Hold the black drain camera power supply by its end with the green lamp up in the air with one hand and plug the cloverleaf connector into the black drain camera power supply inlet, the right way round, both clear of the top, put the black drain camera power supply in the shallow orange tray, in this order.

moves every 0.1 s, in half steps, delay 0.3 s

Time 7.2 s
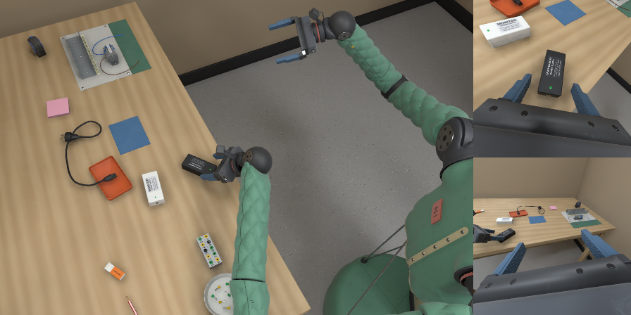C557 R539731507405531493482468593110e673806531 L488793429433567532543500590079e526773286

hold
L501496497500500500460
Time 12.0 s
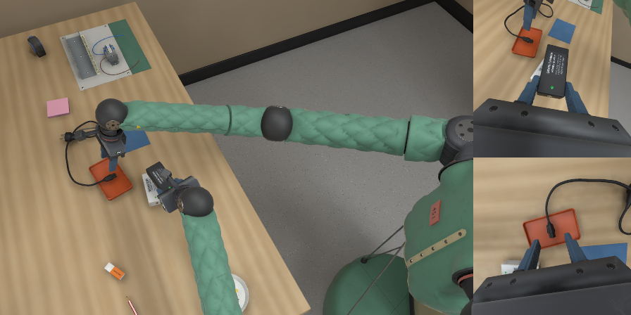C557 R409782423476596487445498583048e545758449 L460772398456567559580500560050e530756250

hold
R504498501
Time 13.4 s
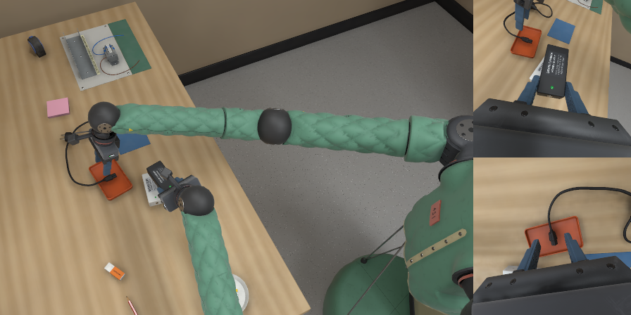C557 R406783421477596485444500583048e543755444 L460772399456567559580500560050e530756251

R503572495
R503558497
R506546498
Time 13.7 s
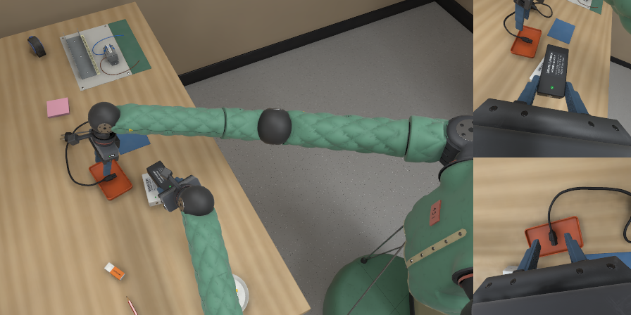C557 R406784421477596485444499583048e543755444 L461772399456567559580500560050e530756251

R504528499
R504510499498498501500
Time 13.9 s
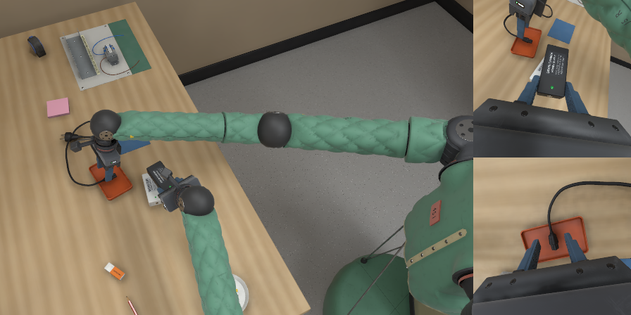C557 R405792420477596485443500582048e543758443 L460772399456567559580500560050e530756251

hold
R506496500500500500500
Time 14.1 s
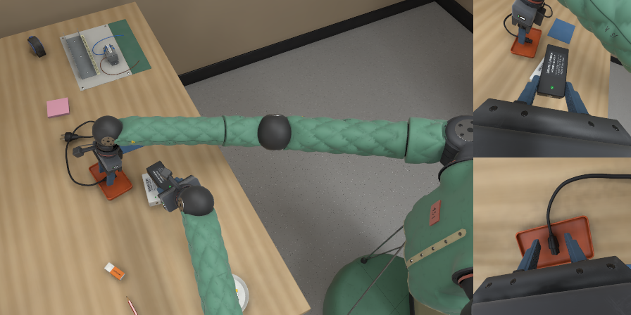C557 R405798420477596485443500582048e544761443 L460772399456567559580500560050e530756251

R506496500500500500460
R504496501500500500460
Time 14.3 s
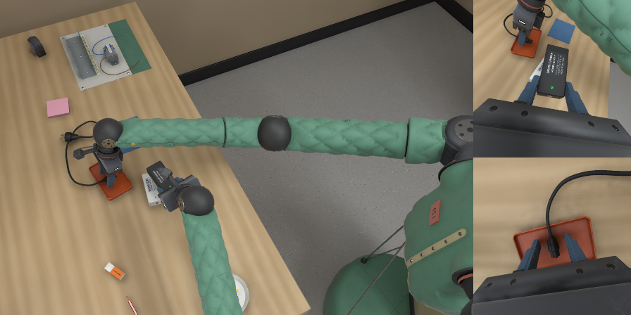C557 R405800420477596484443500582048e544762442 L461772399456567559580500560050e530756251

R505496503500500500460
R506494500500500500461
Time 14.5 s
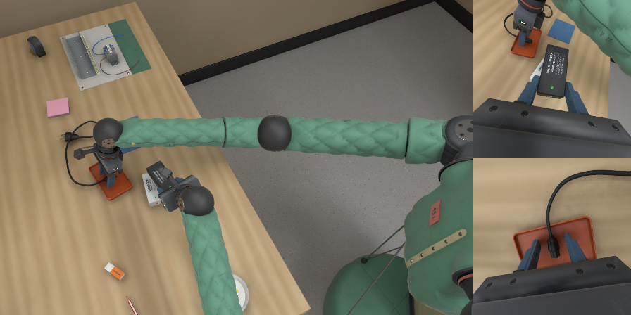C557 R405800420477596484443500582048e544762442 L461772399456567559580500560050e530756251

hold
hold
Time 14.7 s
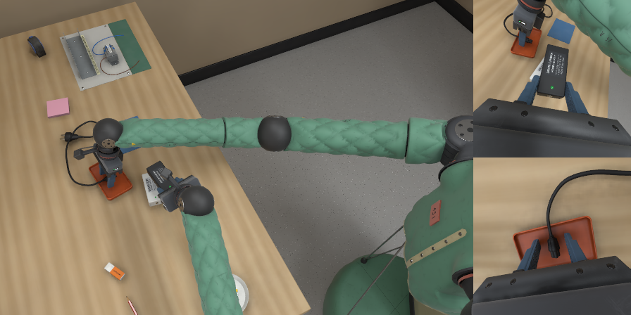C557 R405800420478596484443500582039e544762442 L460772399456567559580500560050e530756251

hold
R504496501
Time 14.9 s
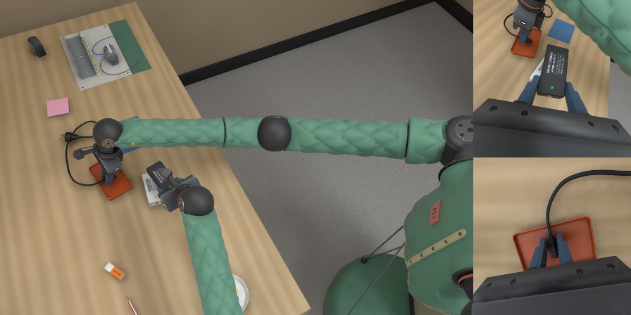C557 R405800420478596484443500582020e544761442 L460772399456567559580500560050e530756251

hold
hold
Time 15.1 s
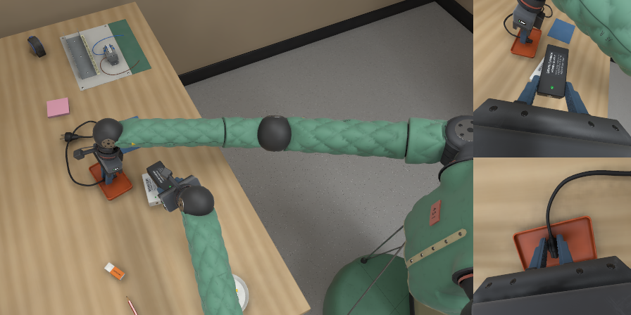C557 R405800420478596484443500582020e544761442 L460772399456567559580500560050e530756251

hold
R507474502500504500500e491476465 L501496504
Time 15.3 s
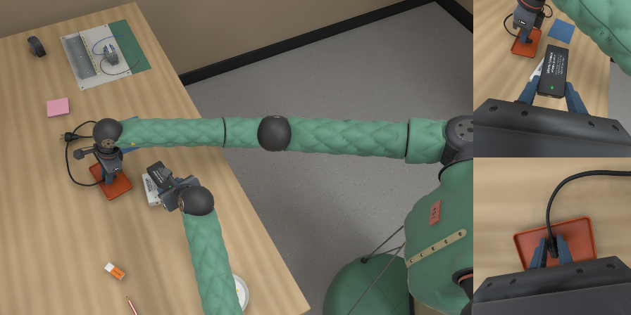C557 R405800420478596484443500582020e544761442 L460772399456567559580500560050e530756251

R507450502500508500500 L499498509
R508430506498514501500 L497498511
R511426513498522501500 L496500512
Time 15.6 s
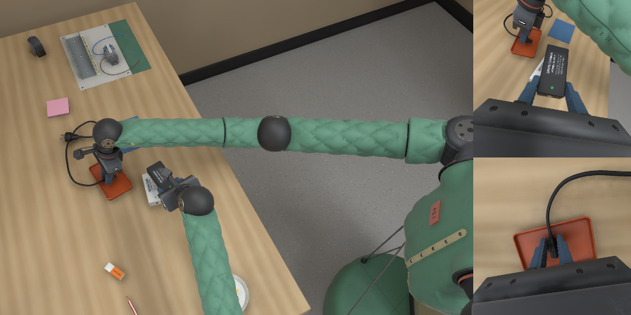C557 R405800420478596484443500582020e544761442 L460772399456567559580500560050e530756251

R515440520498532501500 L494500513
R518460523500536500500 L494500515
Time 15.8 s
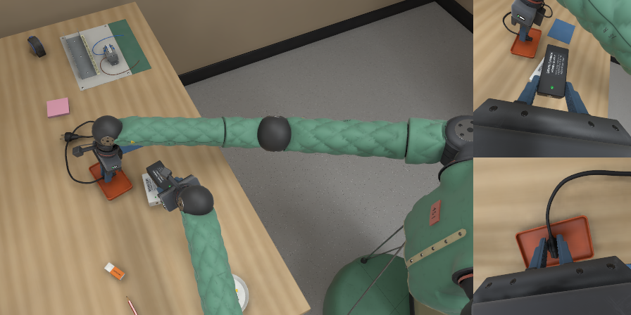C557 R405796420477596485445500583020e544761442 L460772400456567559580500560050e529756251

R520478529499538498500 L492500515
R520484529499538498500 L494500515
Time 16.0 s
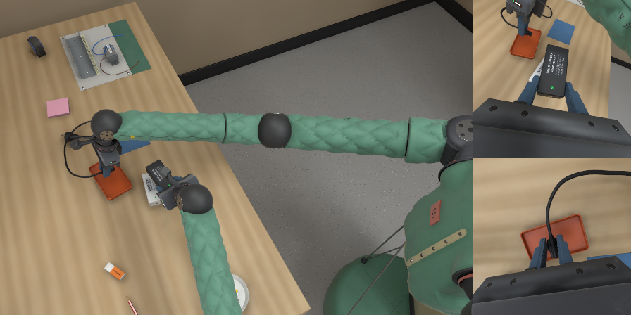C557 R406788421476596486451500587020e544759444 L459772401456567559580500560050e529756252

R522488529498540501500 L494500513
R521488527498540501500 L494498513
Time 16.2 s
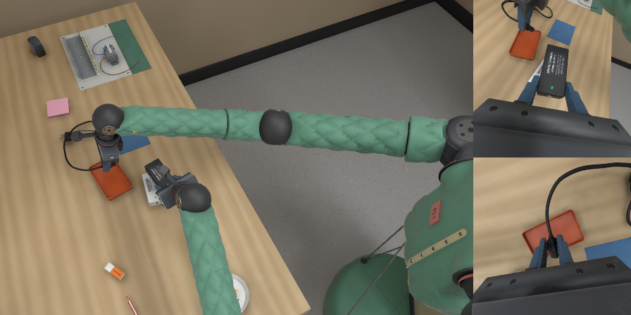C557 R407784423474596490463500593020e545759447 L458773402456567559580500560050e529756254

R522488529499538498500e500506494 L494498513502502499500
R522488529499538498500 L494498513
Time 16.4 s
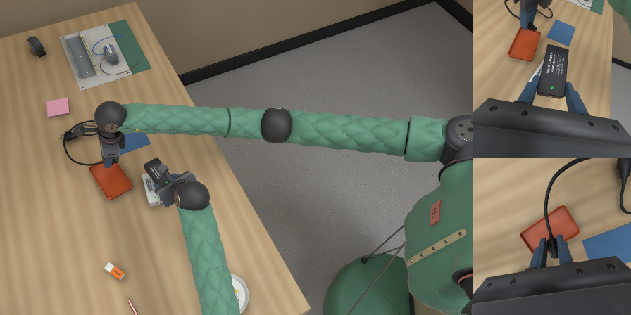C557 R409783426474596493476501597020e545761450 L457773404456567559580500559050e528757255

R523490524500538500500 L493500511
R521488527500540500500e502494508 L494500513
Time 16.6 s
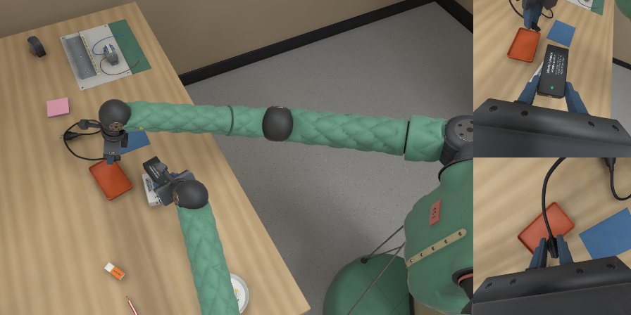C557 R411782429473596496490501600020e547763453 L456774405456567559580500560050e528757257

R522490529500538500500e500486513 L494500513
R523490530499538498500e499482511 L496500512
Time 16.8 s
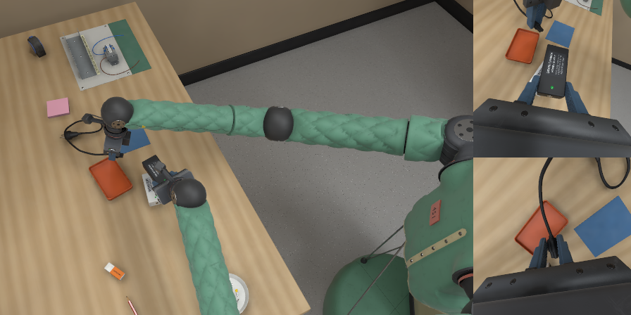C557 R413781432473596499503502600020e548765454 L456774406457567560581499559050e527757258

R521488527497538499500e498482507 L494498513
R521488527497540499500e501482508 L494500513
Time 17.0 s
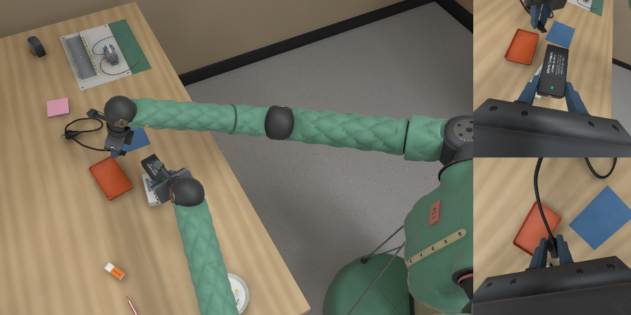C557 R415780435473596503518502598020e549766457 L455774407457567560581499559050e527757259

R524488528500540500500e501486508 L494498513
R523488526500538500500e497484505 L495500510
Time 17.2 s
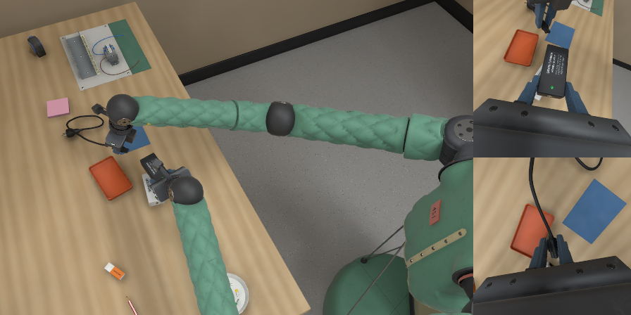C557 R417780438474596507530502595020e550765460 L454775409457567560581499559050e527757261

R523488526499538498500e500478506 L493498511
R524488522499538498500e499480503 L493500511
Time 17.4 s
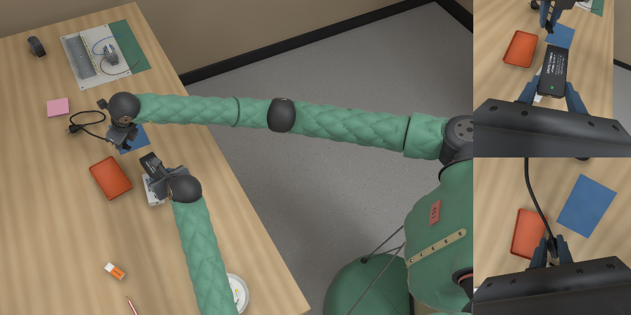C557 R419779441475596509544503590020e550764463 L453775410457567560581499559050e526757262

R529490518499538498500e499484504 L495498510
R533490510500536500500e500490506 L498498507
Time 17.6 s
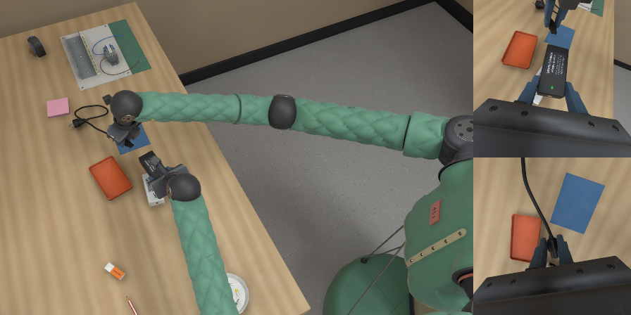C557 R421778444477596513556502583020e551763466 L452776411457567560581499559050e526758264

R535490493500526500500e501496504
R536492474498516501500e501498504
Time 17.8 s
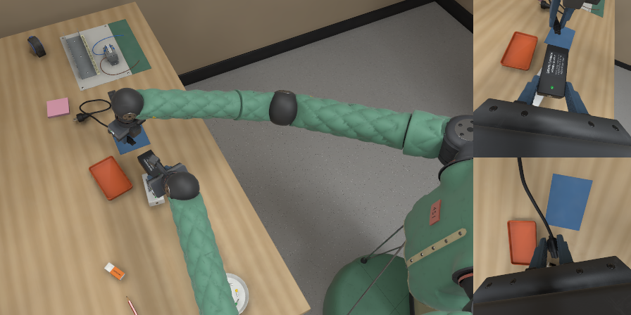C557 R423777446479597516567502574020e552761469 L451776412457567560581499559050e526758265

R528494470e497494499 L501494497
R520496477499502498500e496492493
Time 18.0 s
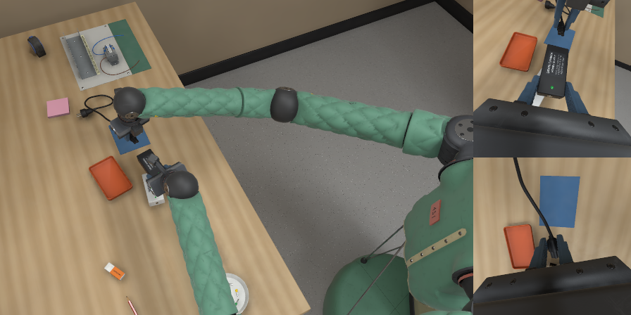C557 R426777447482597518576502565020e553761471 L450777413457567560581499559050e525758266

Re491492486
R504498494 L502496499
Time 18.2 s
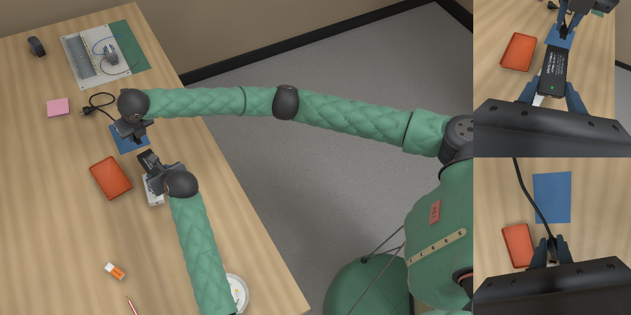C557 R430776445482597519580503560020e554761474 L450776414457567560581500559050e525758266

hold
hold
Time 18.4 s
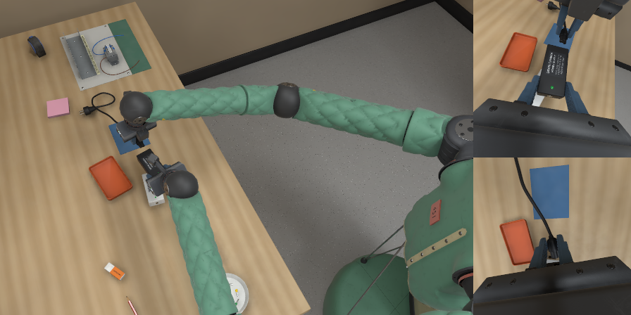C557 R432776443483597519580503559020e555760475 L450776413457567560581500559050e525758266

hold
hold
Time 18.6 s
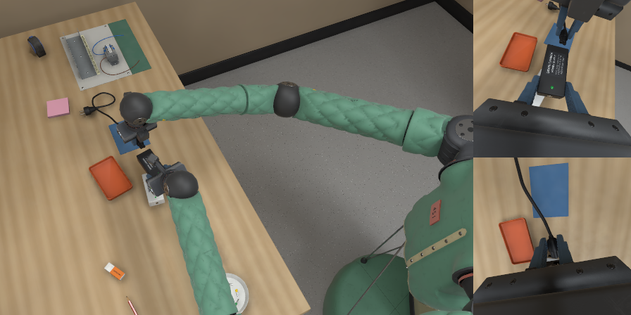C557 R432776442483597519580502560020e555760475 L450777413457567560581499559050e525758266

hold
R503494497 L503494495
R505492496
hold
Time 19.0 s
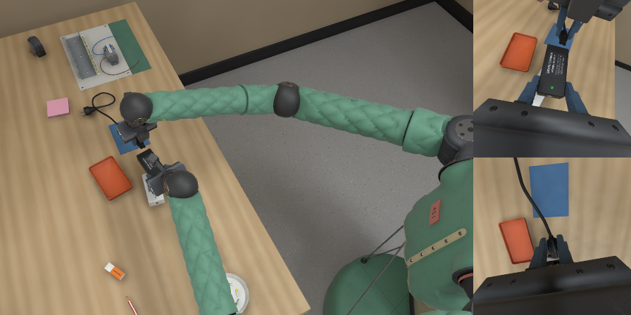C557 R432776442483597519580502560020e555760475 L450776414457567560581500559050e525758266

L502496499
hold
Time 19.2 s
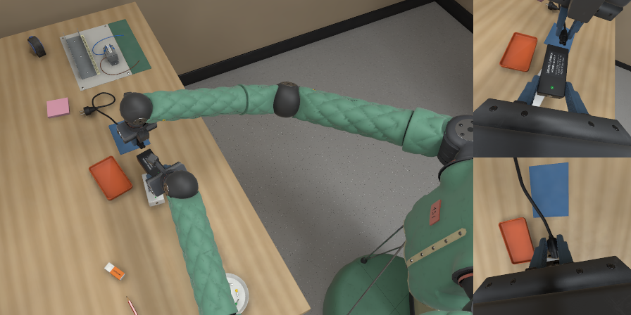C557 R432776442483597519580502560020e555760475 L450776413457567560581500559050e525758266

hold
hold
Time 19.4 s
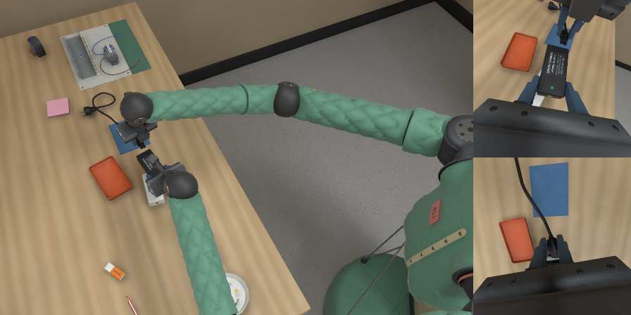C557 R432776442483597519580502560020e555759475 L450776413457567560581500559050e525758266

hold
hold
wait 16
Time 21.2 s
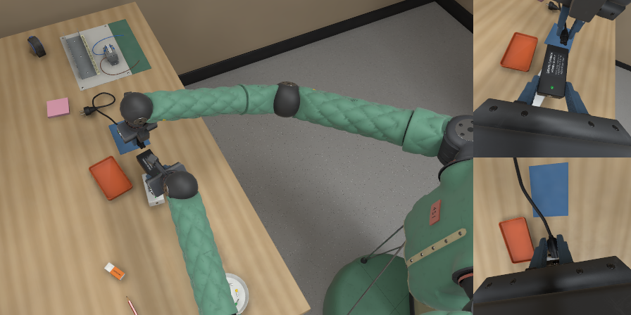C557 R432776442483597519580502560020e555759475 L450776413457567560581500559050e525758266

hold
hold
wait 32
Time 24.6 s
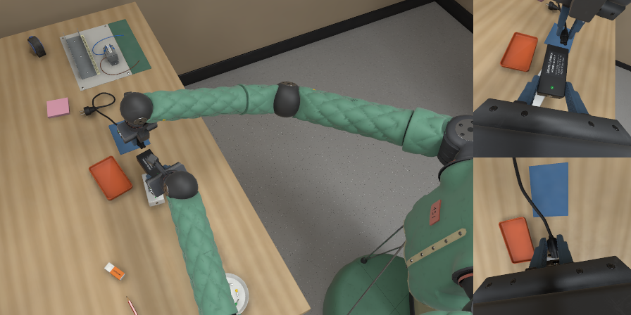C557 R432776442483597519580502560020e555759475 L450776413457567560581500559050e525758266

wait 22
R502498499503502497500
R503498497504502492500
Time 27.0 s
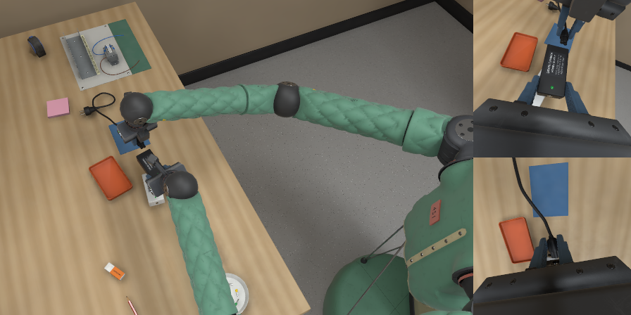C557 R432776442483597519580502560020e555759475 L450776413457567560581499559050e525758266

R503498495506502485500e477468461
R503500495507502483500e474458458
R503498495509502482500
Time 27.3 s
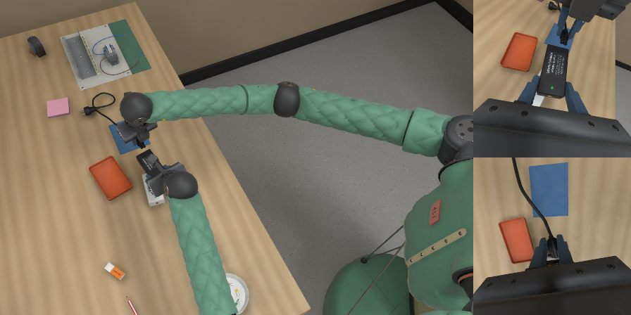C557 R432776442484597519581501559020e555759475 L450776413457567560581500559050e525758266

R504500494507502483500
R503498497506502485500
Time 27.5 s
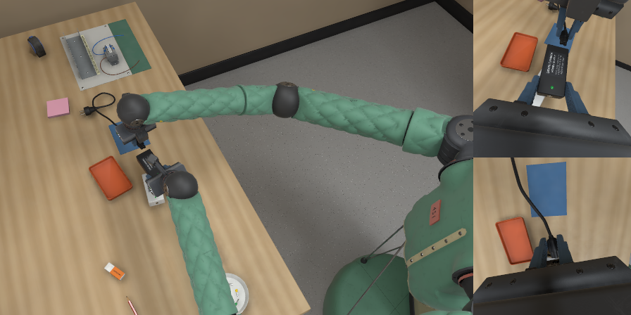C557 R432777442489597521581496559020e553757473 L450776413457567560581500559050e525758266

R504498499505502490500
R504496499
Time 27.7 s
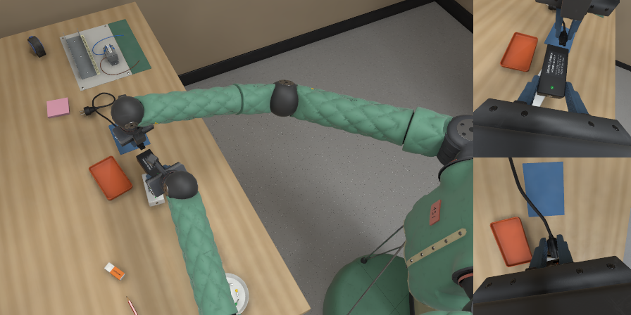C557 R432777441495597524581489558020e551753470 L450776413457567560581500559050e525758266

hold
hold
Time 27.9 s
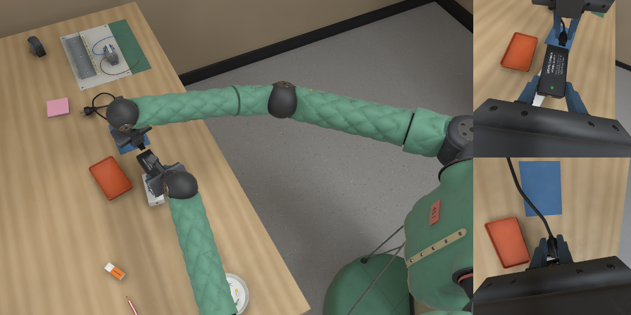C557 R432777441501597526580484557020e550751467 L450777413457567560581499559050e525758266

hold
hold
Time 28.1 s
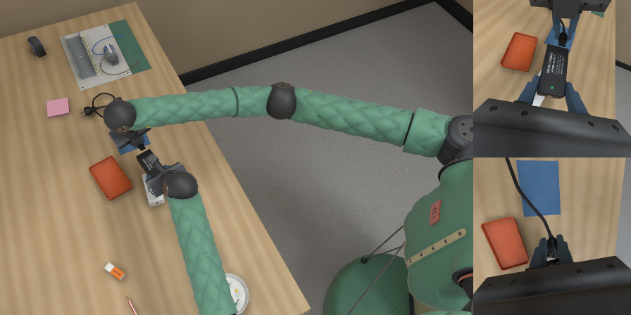C557 R432777441503596528580481557020e549750466 L450777413457567560581499559050e525758266

hold
hold
hold
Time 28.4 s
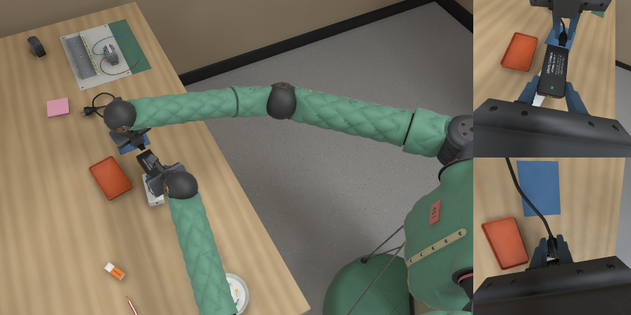C557 R432777441503596528580481557020e549750466 L450776413457567560581500559050e525758266

hold
hold
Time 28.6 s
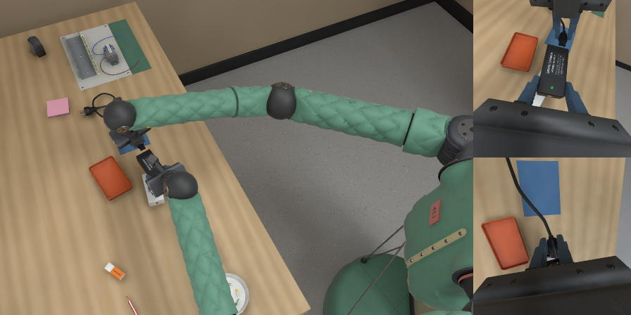C557 R432777441503596528580481557020e549750466 L450776413457567560581499559050e525758266

hold
hold
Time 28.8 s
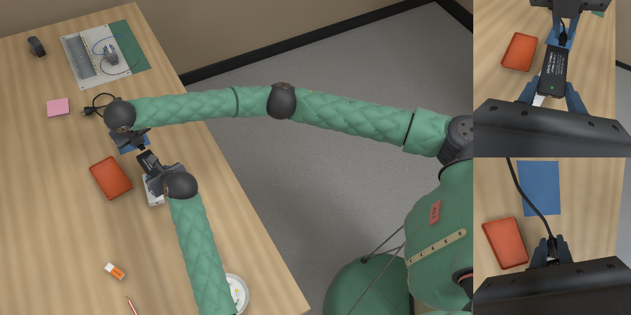C557 R432777441503596528580481557020e549750466 L450776413457567560581499559050e525758266

hold
R508502493e492498482
R512508486499498498500e492496484
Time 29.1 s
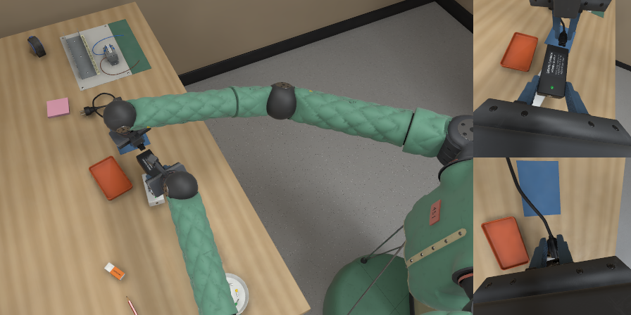C557 R432777441503596528580481557020e549750466 L450776413457567560581499559050e525758266

R512508486e493492485
R511502488e496492487
R511498490e491488486
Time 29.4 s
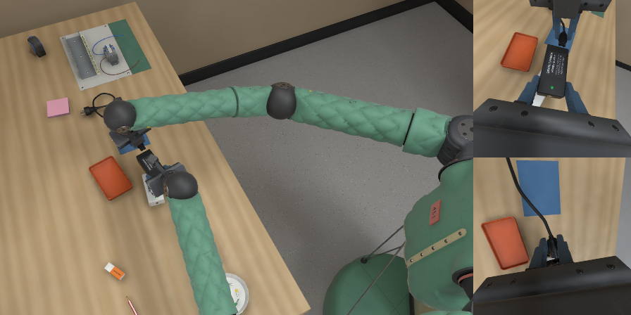C557 R433777441503596528580481557020e549750466 L450776413457567560581499559050e525758266

R510498491e492492484
R509498489e492494482
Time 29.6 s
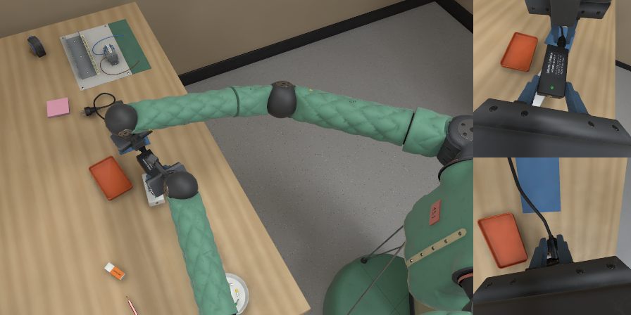C557 R434779439503596528579481557020e549749467 L450777413457567560581499559050e525758266

R508496491e489492480
R506496494e494494483
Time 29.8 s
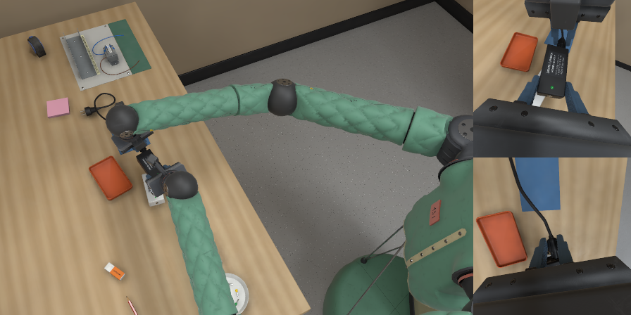C557 R435779438504596528580481557020e550748468 L450776413457567560581499559050e525758266

hold
hold
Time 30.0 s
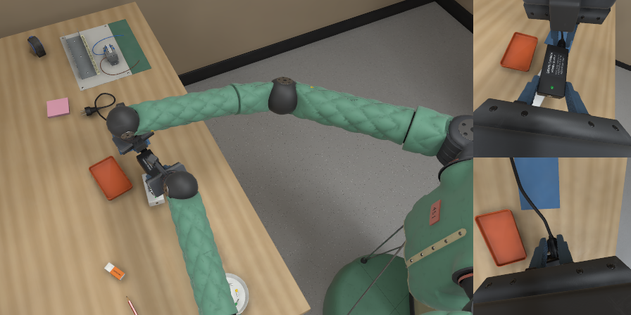C557 R435779437504596528580481557020e550747469 L450776413457567560581499559050e525758266

hold
R508496491
